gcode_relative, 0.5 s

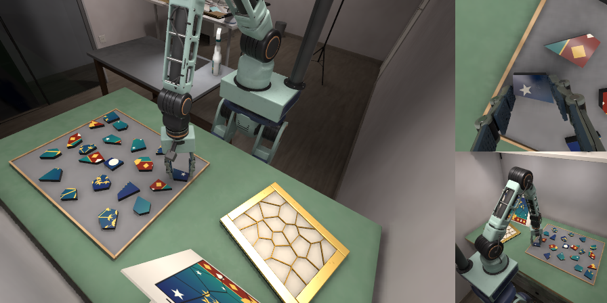R 424 -21 36, 0 0 -100, 71 -70 0, 54. Base. Camera 754 327 628, -62 -33 -71, -56 82 11

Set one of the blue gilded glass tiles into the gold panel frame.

G91 G1 X-0.1 Y1.4 Z16.1 A0.0 B0.1 C-1.0 S48.5
